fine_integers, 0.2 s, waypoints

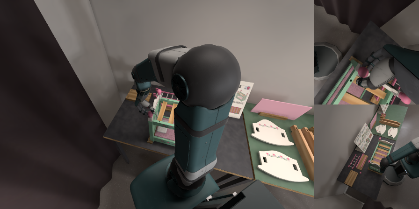R 388 -8 344, -46 -39 -80, 61 52 -60, 33, tips 15 23 125, 21 71 125, 4 71 125. Base. Camera 9 139 895, 57 -29 -77, -45 -89 0
38792,-791,34351,-11502,-25007,8362,3286,1509,2301,12452,2137,7100,12537,423,7075,12517,0,0,0

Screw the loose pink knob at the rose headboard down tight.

38590,-755,34343,-4858,-28419,9501,3273,1536,2224,12456,2134,7038,12528,426,7083,12513,3,0,-5
